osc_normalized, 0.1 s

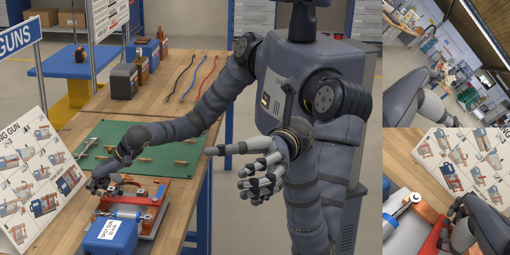R 553 -205 55, -1 -1 -100, 93 -37 0, 15, tips 17 26 107, 17 69 107, 6 43 74, -10 41 65, -22 40 58. L 461 488 501, 100 7 4, 8 -99 -11, 96, tips 15 12 123, 21 -106 124, 4 -106 125, -13 -107 122, -28 -104 102. Base. Camera 737 1124 872, -30 -86 -41, -95 33 -1

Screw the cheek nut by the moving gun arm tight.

[0.000, 0.000, 0.000, -0.004, -0.003, 0.301, 0.67, 0.000, 0.000, 0.000, 0.000, 0.000, 0.000, 0.000, 0.000, 0.000, 0.000, 0.000, 0.000, 0.001, -0.003, 0.007, 0.000, 0.000, 0.000, 0.000, 0.000, 0.000, -1.00, 0.000, 0.000, 0.000, 0.000, 0.000, 0.000, 0.000, 0.000, 0.000, 0.000, 0.000, 0.000, 0.000, 0.000, 0.000, 0.000, 0.000, 0.000]
